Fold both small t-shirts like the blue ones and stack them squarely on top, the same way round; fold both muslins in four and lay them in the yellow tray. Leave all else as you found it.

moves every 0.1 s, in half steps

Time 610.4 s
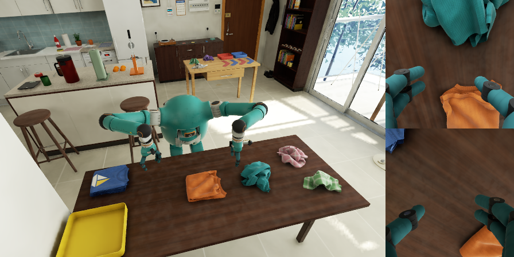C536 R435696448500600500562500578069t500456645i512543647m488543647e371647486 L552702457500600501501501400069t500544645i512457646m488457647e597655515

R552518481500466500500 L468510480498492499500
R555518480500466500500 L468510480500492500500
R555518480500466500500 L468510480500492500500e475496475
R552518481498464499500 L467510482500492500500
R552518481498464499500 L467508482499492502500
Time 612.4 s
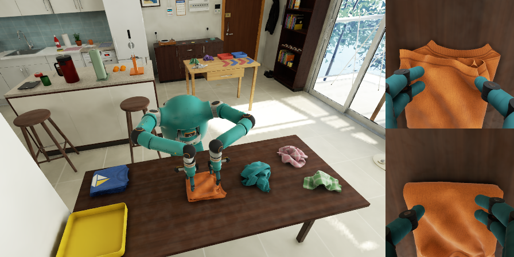C536 R489719433500600500480500598069t500456645i512543647m488543647e420657462 L521719440500600500520500402069t500544645i512457646m488457647e574661493

hold
hold
R498508499 L500508500
R498518499 L500516500
R500524500e503502499 L500522500
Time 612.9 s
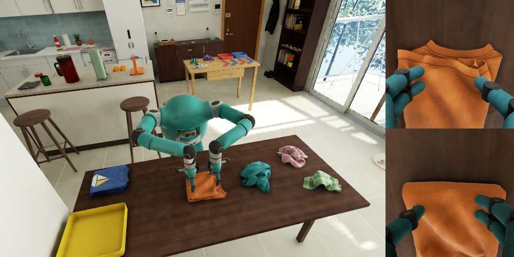C536 R489720433500600500480500598069t500456645i512543647m488543647e420658462 L521721440500600500521500402069t500544645i512457646m488457647e574662493

R500522500e503502499 L500520500
R500520500 L499520502
R500522500 L500520500
R500522500 L500520500
R500522500 L500520500
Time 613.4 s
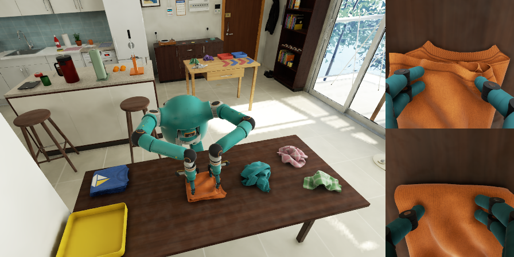C536 R489726433500600500480500598069t500456645i512543647m488543647e420660461 L521726440500600500520500402069t500544645i512457646m488457647e574665493

R500522500 L500520500
R500520500 L500518500
R500514500 L500512500
hold
hold
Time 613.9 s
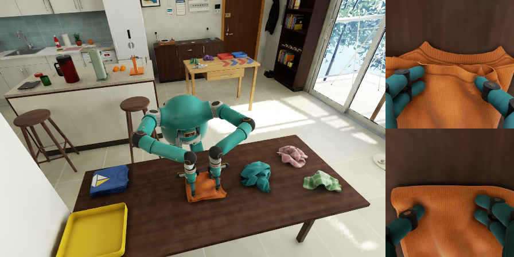C536 R489730433500600500480500598070t500456645i512543647m488542647e420662461 L521730440500600500520500402069t500544645i512457646m488457647e574667493

hold
Rm500501500
hold
Lt500501500
R500504500 L500502500
L500504500
Ri500500499
hold
Rm500502500
hold
Ri500500501
hold
Lt500499500
Rm500501501 B498500500
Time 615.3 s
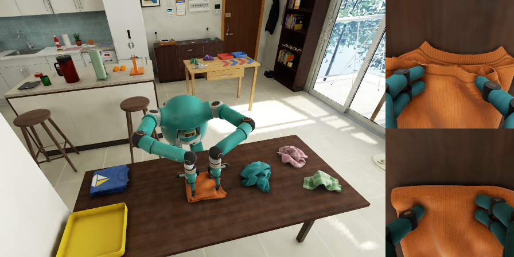C536 R489730433500600500480500598070t500456645i512543646m488543646e420662461 L521730440500600500520500402070t500545645i512457646m488457647e574667493

B497500500
R499502502 L500500500t500499501 B496500500
B495500500
Rm500502500 B494500500
Rt500500501 B493500500
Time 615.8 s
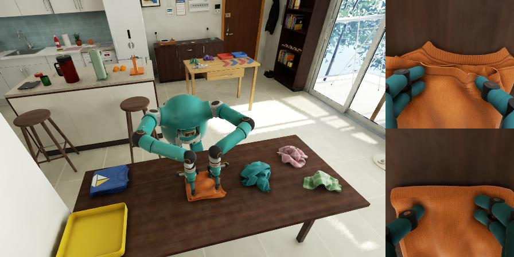C536 R488730435500600500480500598069t500456645i512542647m488542647e420662463 L521730442500600500521500402070t500544646i512457646m488457647e574667495

B493500500
B492500500
Ri500501500 Lt500500499 B491500500
Rm500503500 B490500500
Ri500502501 B490500500
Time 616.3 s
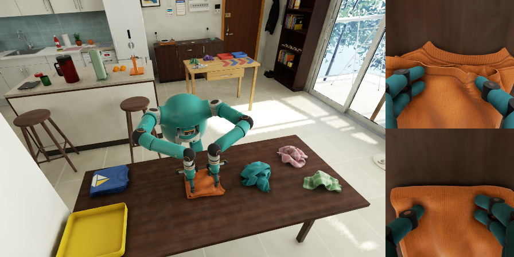C536 R487730439500600500480500598070t500455646i512542647m488543647e419662468 L520730446500600500520500402070t500544646i512457646m488457647e573667500

B490500500
Rt500501499 B490500500
Ri500499500m500499500 B490500500
Rt500505499i500496499m500496500 B489500500
Rt500506500i500495499m500494500 B489500500
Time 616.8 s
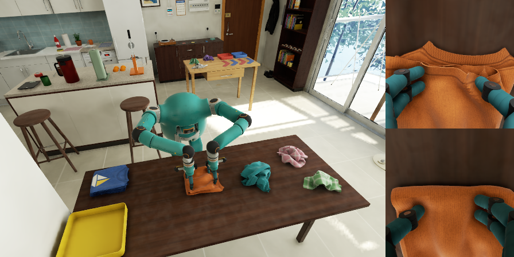C536 R486730445500600500480500598068t500456645i512541647m488542647e418662473 L519730452500600500520500402070t500544645i512457646m488457647e572667505

Rt500505500 B489500500
Ri500497500m500497500 B490500500
Rt500502500i500498500m500498500 Lt500499500 B490500500
B490500500
Rt500502500i500499500 B491500500
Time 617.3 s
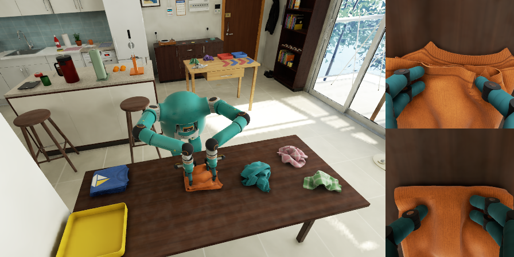C536 R485730450500600500480500598057t500461645i512535646m488535646e416662479 L518730457500600500520500402070t500544645i512457646m488457647e571667510

B491500500
B492500499
B493500499
Ri500500501 B494500500
B494500501
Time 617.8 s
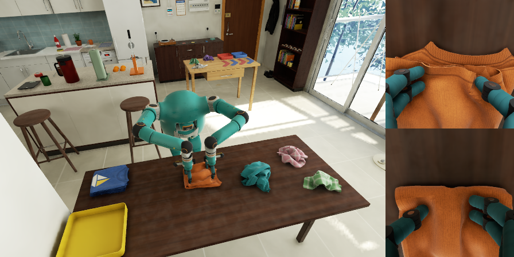C536 R484730454500600500480500598056t500462645i512534646m488535646e415662483 L517730461500600500520500402070t500544645i512457646m488457647e570667514

Lt500500501 B495500500
Rm500500501 B497500500
B498500500
Lt500499500
B497500500
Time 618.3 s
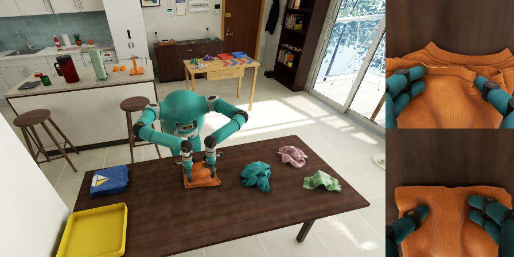C536 R484730456500600500480500598055t500462645i512533647m488534647e415662484 L516730463500600500520500402070t500544646i512457646m488457647e570667516

B489500500
Rt500502500 B474500500
Ri500501500m500501500 B459500500
B448500499
Ri500501500m500501500 Lt500499499 B443500499
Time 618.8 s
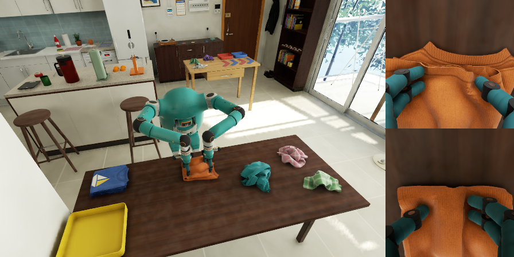C536 R480730471500600500480500598053t500462645i512533646m488533647e412662500 L513730478500600500520500402070t500544646i512457646m488457647e566667531

B445500500
B451500500
B462500500
B476500500
Lt500501500
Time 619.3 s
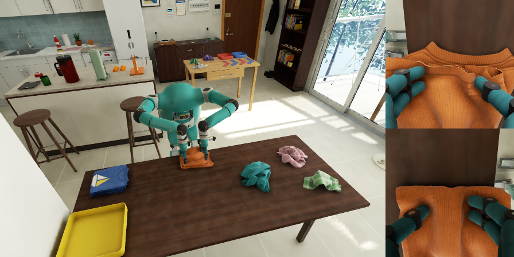C536 R476729495500600500480500598053t500463645i512533646m488533646e407662523 L508730502500600499520499402069t500543645i512457646m488457647e562667555

hold
hold
hold
Ri500499500 Lt500500501
hold
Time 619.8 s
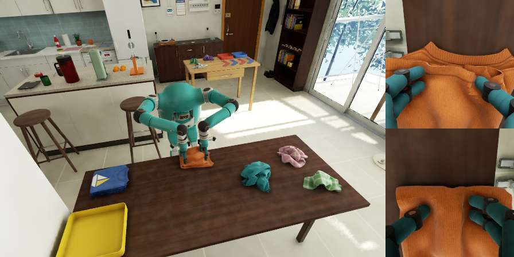C536 R476730495500600500480500598053t500464645i512534646m488535646e407662523 L508730501500600500520500402070t500544645i512457646m488457647e562667554

Rm500499500
hold
hold
R500502504 L500500504
R498502508t500498500i500502500m500502500 L497502510
R497502510t500495500i500507500m500506500 L498502512t500500499
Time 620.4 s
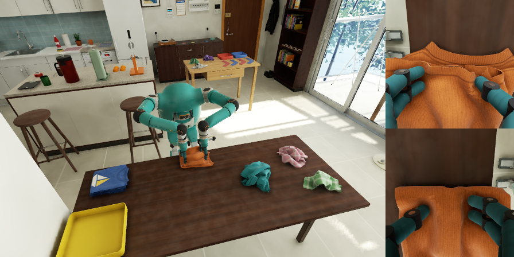C536 R475730496500600500480500598054t500462645i512533646m488534646e407662523 L508730503500600500520500402070t500544646i512457646m488457647e562667555

R497502510t500494500i500509500m500508500 L497502514
R499504511t500495500i500509500m500508500 L498502512
R500504509t500496500i500507501m500507501 L498502512
R499504506i500506501m500506501
Rt500498500i500505501 L498500504
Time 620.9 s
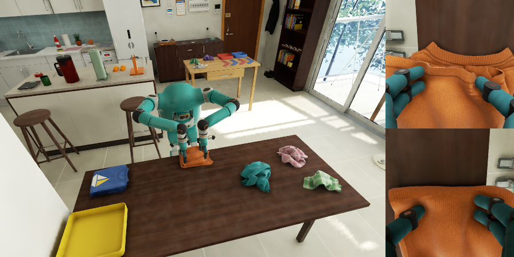C536 R475730498500600500480500598069t500456645i512542647m488542647e406662523 L508730506500600500520500402070t500544645i512457646m488457647e564666556

Rm500504500
hold
Lt500500501
hold
Rt500500501m500502500
hold
Rm500501500
Rt500502500i500499500m500499500
R499502502t500506499i500496500m500496500 L500500500t500499500
R499488502t500508499i500494500m500494500 L500484500
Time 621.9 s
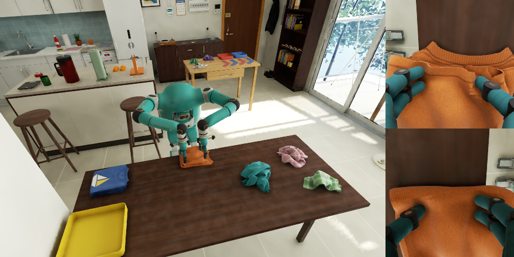C536 R475730498500600500480500598067t500458646i512541647m488542646e405662523 L507730506500600500520500402070t500544646i512457646m488457647e564666556

R499468502t500506499 L500464500
R499456502t500504500i500496500m500495500 L499454502
R501454503t500502500i500496500m500496500 L501454503
R502468501t500493500i500505500m500505500 L501468503
R500486500m500506500 L500486500
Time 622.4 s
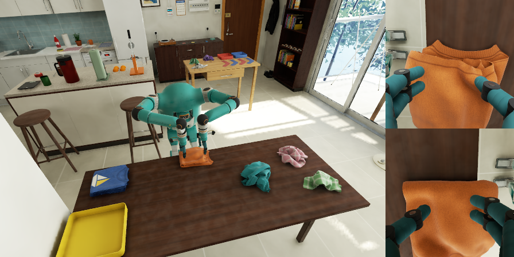C536 R475720499500600500480500598056t500464645i512536647m488536646e405658524 L507720506500600500520500402069t500544646i512457646m488457647e564662556

hold
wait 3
L500500500
hold
B498500500
B488500500
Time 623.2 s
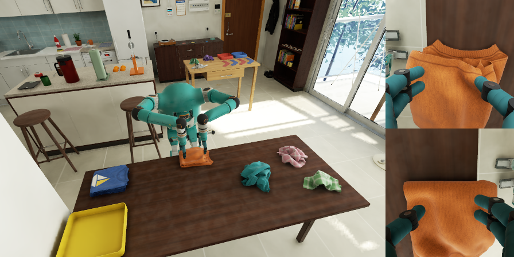C536 R475720499500600500480500598068t500457645i512542647m488542646e405657524 L507720506500600500520500402069t500544646i512457646m488457647e563662557

B472500501
B460499501
B457499501
B465499501
B482500501
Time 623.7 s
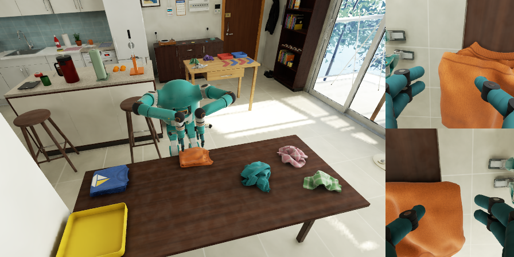C536 R471719517500600499479501598068t500457645i512542647m488542646e401657542 L503719525500600499521499402069t500544646i512457646m488457647e560662575

hold
hold
hold
hold
hold
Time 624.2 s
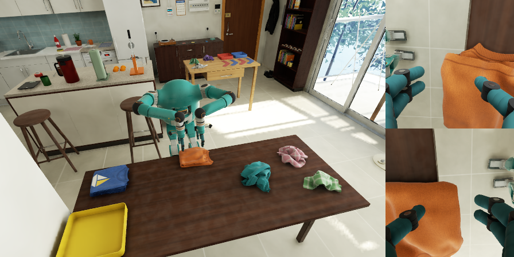C536 R471720517500600500479500598068t500457645i512542647m488542646e401657543 L504720525500600500521500402069t500544646i512457646m488457647e560662576

hold
R499500506486500497500t500502500i500498500m500498500 L499502506486500497500t500499500i500502500m500502500
R496500516471500495500t500503500 L497502514472500494500t500498499
R493498521464500494500t500511499i500492499m500492499 L495498518465500492500t500489499i500509500m500508500
R496500520465500492500t500503500i500498500m500498500 L495500518465500492500t500498500i500502500m500502500
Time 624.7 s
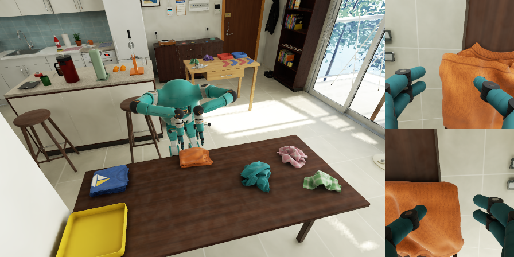C536 R471720520503598483480518596062t500460645i512539647m488540646e396655544 L503720527504598483520482404064t500541645i512460646m488460647e564660579

R497502519467500493500t500511499i500491499m500491499 L496502516467500493500t500489499i500509499m500509499
R497502519467500493500t500497501i500501500m500501501 L494504515467500493500t500502500i500499500m500500499
R497500519467500493500e489482508 L496502516467500493500m500499500
R495502518467498493500e494486506 L493502517467500493500i500497501
R496508516467498493500 L497510514467500493500
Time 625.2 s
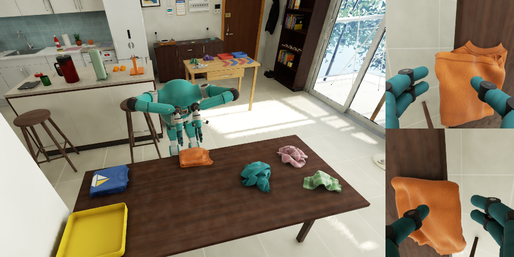C536 R470720524510588453482548586058t500462646i512537646m488537647e392651546 L502720531510588453518452414059t500538645i512462646m488462646e567658581

R497516514469500494500 L498518512468500492500
R499520511469500494500 L499520511468500492500
R499520511467500493500 L497518510467500493500e489516487
R498522512467500493500 L499520511469500494500e485522485
R498520512469500494500 L499520511470500493500e481528480
